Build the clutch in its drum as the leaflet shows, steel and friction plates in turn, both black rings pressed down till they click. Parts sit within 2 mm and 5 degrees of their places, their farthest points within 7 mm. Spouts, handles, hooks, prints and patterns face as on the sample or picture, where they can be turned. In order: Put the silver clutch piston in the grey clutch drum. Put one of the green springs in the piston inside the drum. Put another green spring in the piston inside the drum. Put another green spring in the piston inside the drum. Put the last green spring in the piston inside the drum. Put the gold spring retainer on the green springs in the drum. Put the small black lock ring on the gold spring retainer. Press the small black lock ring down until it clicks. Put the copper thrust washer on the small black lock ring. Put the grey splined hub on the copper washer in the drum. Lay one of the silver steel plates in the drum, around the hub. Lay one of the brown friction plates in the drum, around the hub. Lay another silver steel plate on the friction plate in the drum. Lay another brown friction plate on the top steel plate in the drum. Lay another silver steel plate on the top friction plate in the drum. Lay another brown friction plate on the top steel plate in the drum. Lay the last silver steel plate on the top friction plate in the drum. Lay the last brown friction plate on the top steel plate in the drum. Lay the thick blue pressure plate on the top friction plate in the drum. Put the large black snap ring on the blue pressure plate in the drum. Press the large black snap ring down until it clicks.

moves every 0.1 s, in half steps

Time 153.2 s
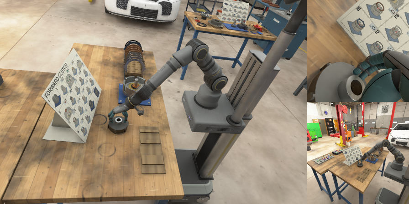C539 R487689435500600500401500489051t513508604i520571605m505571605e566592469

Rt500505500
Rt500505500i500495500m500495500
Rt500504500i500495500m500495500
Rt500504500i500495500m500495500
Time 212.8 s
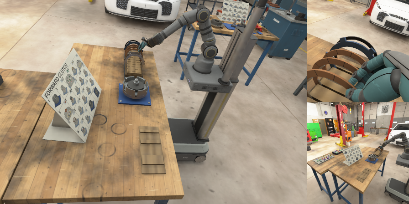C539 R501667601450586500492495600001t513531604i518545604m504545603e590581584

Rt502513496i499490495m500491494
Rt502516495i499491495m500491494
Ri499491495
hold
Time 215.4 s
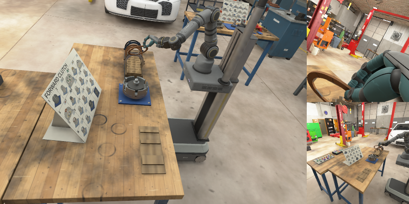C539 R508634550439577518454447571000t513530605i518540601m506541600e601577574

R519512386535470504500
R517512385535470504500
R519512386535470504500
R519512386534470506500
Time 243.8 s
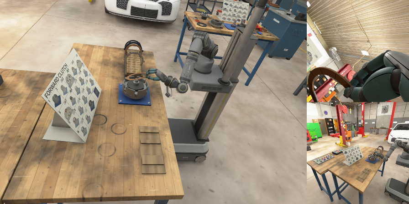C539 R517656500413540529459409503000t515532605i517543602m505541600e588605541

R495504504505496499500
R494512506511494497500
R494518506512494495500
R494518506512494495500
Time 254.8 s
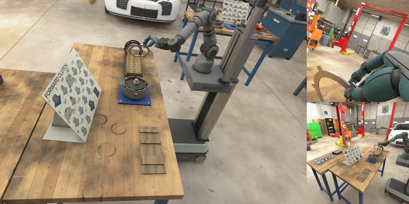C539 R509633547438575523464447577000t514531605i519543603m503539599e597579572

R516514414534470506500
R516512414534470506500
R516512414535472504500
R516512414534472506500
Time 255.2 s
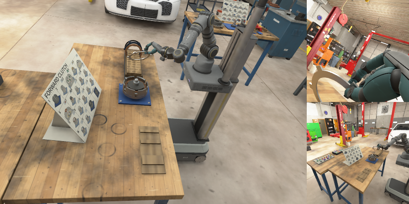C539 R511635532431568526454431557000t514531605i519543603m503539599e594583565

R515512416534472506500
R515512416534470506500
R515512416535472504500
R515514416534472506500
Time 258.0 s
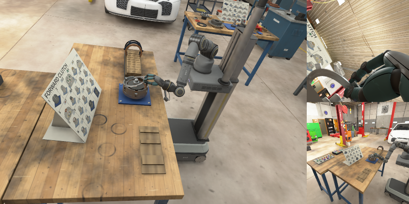C539 R516667501409535523462408488000t515531605i519543603m503539599e585610541

R510536499
R508536498
R507534500m501500500
R504532500
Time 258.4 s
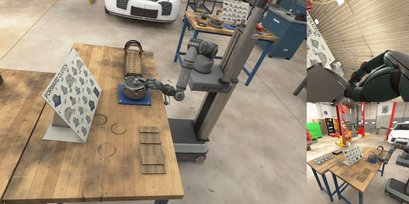C539 R517673501409534523463408488000t515532605i519543603m503540599e584616538

R504528500m501499501
Rm501496500
R500514504t499507497i498492496m501494498
Rm500493496
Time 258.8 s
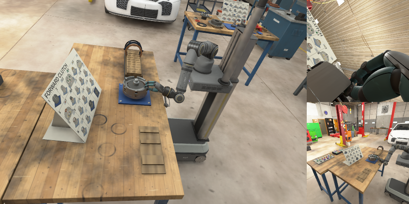C539 R518676500409534523463408488000t517532605i519543603m505541601e584619537

hold
hold
R500500504t499507498i499495498m500499499
R503500502t500503499i500499499m501500500
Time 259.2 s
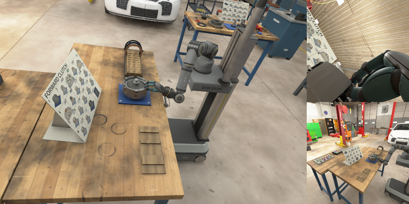C539 R518676500409534523463408488000t517531605i518543603m504540601e584619537

R507500500t500499500i500501500m500501500
R513500498i500501500m500502500
R516498496t500498500i500502500m500502500
R517498494t500498500i500503500m500503501
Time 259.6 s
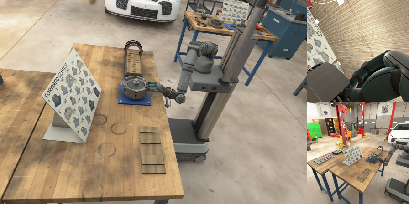C539 R520676500409534523463408488002t517529605i518545603m504542601e585619536

R521496492m500503500
R524494491498502499500t500498499m500502500
R525486489493506496500i500499500m500501500
R525476489486514492500i500497500
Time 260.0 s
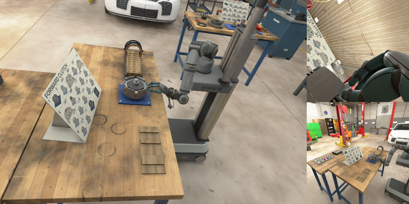C539 R524675498410536524461408491005t517527604i518546603m504545601e586618535

R521466489479520488500t498499500i501501501m501503502e519478495
R517458491474526485500t497500500i501504502m501505503e526472495
R510452494472528481500i501505502m501505503e529464499
R504444498472528476500t498501500i501504502m501504502
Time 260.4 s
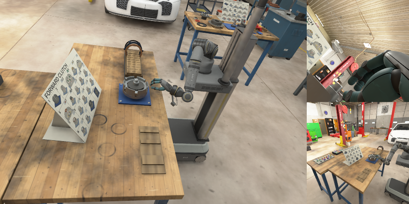C539 R527668496418548531453413512010t514527604i519549605m505549604e590613535

R488432505473520470500
R472422516477514465500t499500500
R458414535478510463500i500501500
R452416557477510465500m500501500
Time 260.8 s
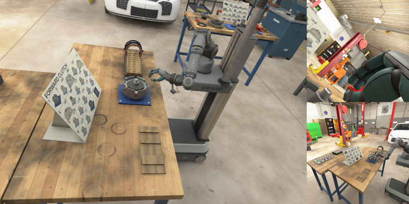C539 R523655500433568529438427529011t513527604i520551605m506551605e590601542

R454434585473514475500
R462456608471518485500
R469478623474524494500
R474488629475526499500
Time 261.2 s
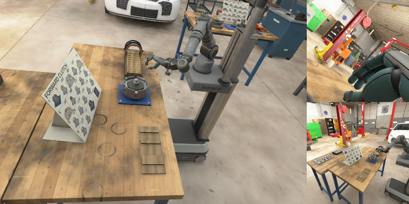C539 R517648518443579524436439548012t513527604i520552605m506552605e591589556

R476494630476528502500
R478496631476528502500
R478496631476528502500
R478494631476526502500
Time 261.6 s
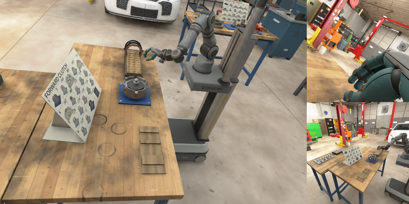C539 R513648541445581521447447566012t513527604i520552605m506552605e594582567

R478494631476526502500
R478496631476526502500
R478496631476528502500
R478496631476528502500
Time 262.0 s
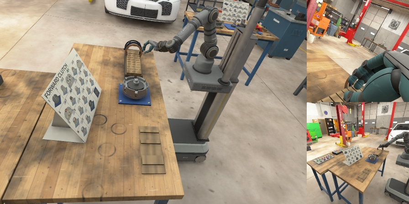C539 R510647564447583517459458581012t513527604i520552605m506552605e599577575

R478496631476526502500
R478496631476526502500
R478494631476526502500
R478494631476528502500
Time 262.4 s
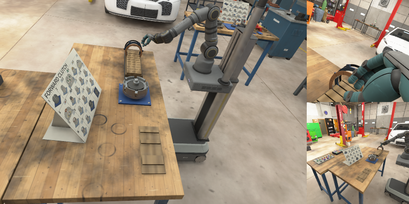C539 R506646588448585512474471592012t513527604i520552605m506552605e603575581

R478496631476526502500
R479498629477526503500
R480514623477524503500
R480534612480524502500
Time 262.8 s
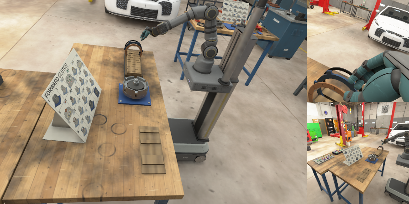C539 R503647610449586508490485598012t513527604i520552605m506552605e602576585

R486564578486516501500e454518522
R491584543493510500500e450520517
R498578515
R500556504
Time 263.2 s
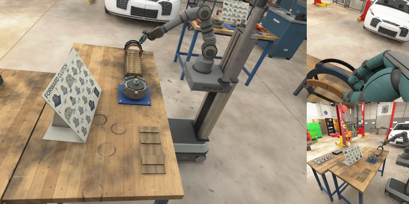C539 R501661618449586507496490599012t513527604i520552605m506552605e593579588

R500528500
hold
R500502500
R500500500
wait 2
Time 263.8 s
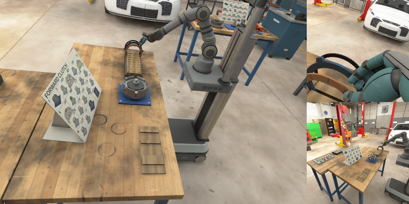C539 R501663618449586507496489599012t513527604i520552605m506552605e591580588

R495508501t500505498i500497499m500498499
R489516503t499500500i500499500m500501500
R485524502t500507498i500496499m499497499
R485524502t501513496i499494498m499494498
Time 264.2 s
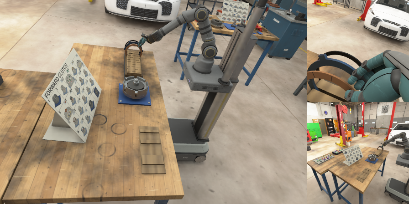C539 R500666618449586507496489599006t513531603i520549605m505550604e589581588

R490516501500498500500t502518494i498492497m499492497
Rt500494502i500504501m500502501
Rt499490503m501504502
Rt499488503i501505501m501504502
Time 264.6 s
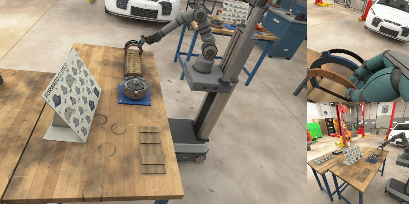C539 R499667618449586507495489599008t513529604i519551605m505550605e587582588

Rt499494501i501502500
Rt500499500m500501500
Rt501511498i498495499m498499500
Ri497490496m498490495
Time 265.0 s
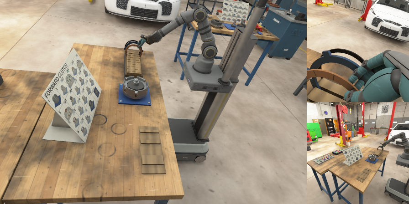C539 R499667618449586507495489599007t513530604i519550605m505551605e587582588

Rt502511498i498490496
Rt501508498i499490496m500491495
Rt502512497i499491496m501491495
Ri499491495m501491494
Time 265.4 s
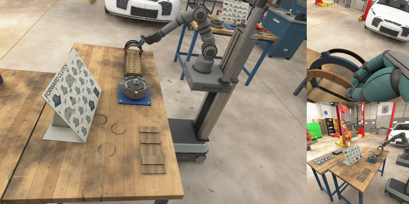C539 R499667618449586506495489599000t513533604i518544603m505544602e587582588

hold
Rm499491494
Ri500492496
hold
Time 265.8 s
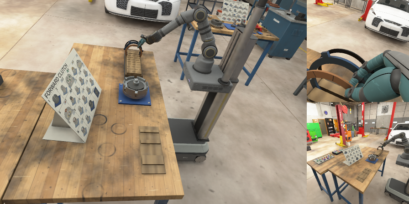C539 R499667618449586506495489599000t513532605i519543602m503543601e587582588

hold
R498488503
R499474506
R499448506
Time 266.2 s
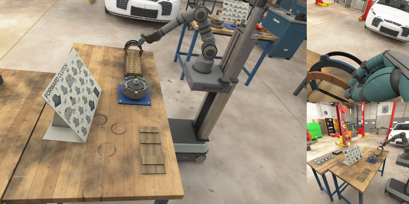C539 R499665619449586506495490599000t513531605i519543602m503543601e588582588

R500426500
R501408487
R502396473
R504386470
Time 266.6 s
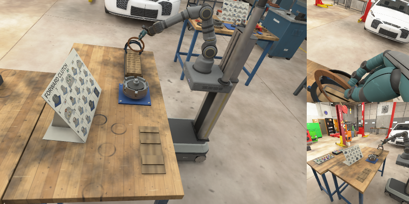C539 R499648616449586506495489599000t513531605i519542601m503541599e596578588

R504380465502498501500
R509400445511490502500
R514428413521480501500
R518466387530474501500
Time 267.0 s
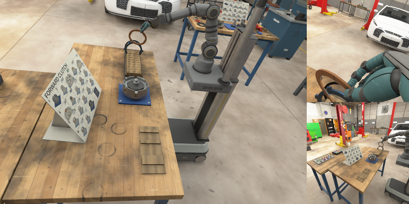C539 R501632605448585509488482598000t514531605i519542601m503540599e604575586

R519492374533470503500
R519508370533470503500
R520512368533468503500
R521512366533468503500
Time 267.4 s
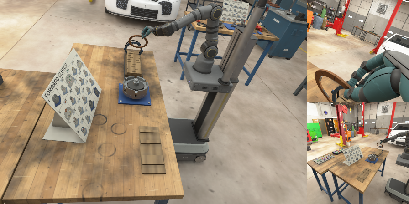C539 R504632581444581516470462588000t514530605i519542601m503540599e606574582

R520512368533468503500
R520512368533470503500
R519512370533470503500
R520512368533470503500
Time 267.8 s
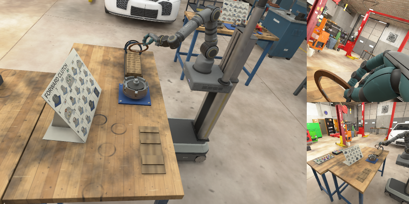C539 R508634558439576522456445571000t514530605i519542601m503540599e602576576

R520512368531468502500
R521512371533468503500
R521512371533468503500
R521514371533468503500e466534452
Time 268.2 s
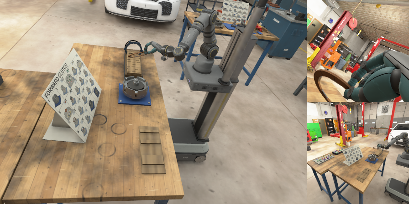C539 R511636534433570524445431548000t514530606i519542601m503540599e597580568

R521512371533468503500
R521512371533468503500
R521514375532470505500
R520534388531474511500
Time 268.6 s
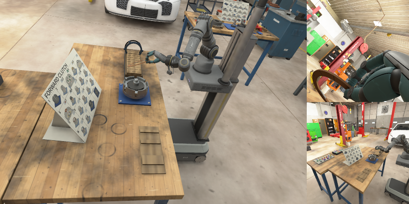C539 R515639510427564525440423522000t514530606i519542601m503540599e592587559

R517556412530480520500
R513576447527486530500
R511582474520494533500
R506570494513498529500
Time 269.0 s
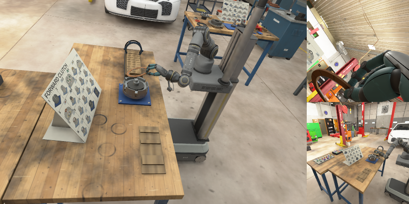C539 R517651501416546528453412505000t514530606i519542601m503540599e588599546

R504548500507498520500
R502524504
R501508503
R499500502502500501500
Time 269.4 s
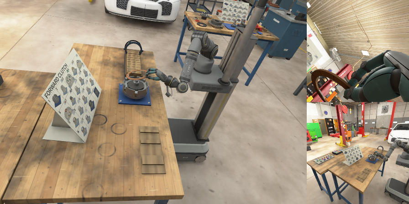C539 R517656501413540529459409503000t514530606i519542601m503540599e587605542

hold
hold
R500506504
R500514504498498499500
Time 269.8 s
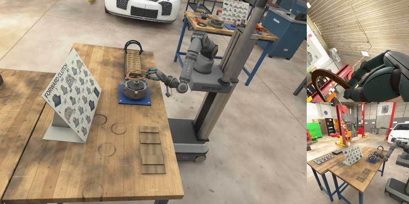C539 R517656501413540529459409502000t514530606i519542601m503540599e587606542

R497526505497494501500
R497534505497490501500
R497534505497490501500
R500528504
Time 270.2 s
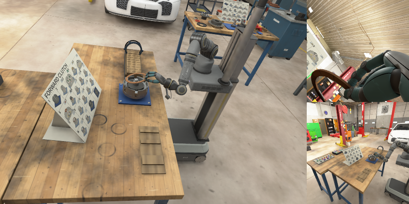C539 R517662501411540524459409502000t514530606i519542601m503540599e586608541

R501522503499496502500
R502524501501498503500
R502532501503500507500
R502540501503500507500
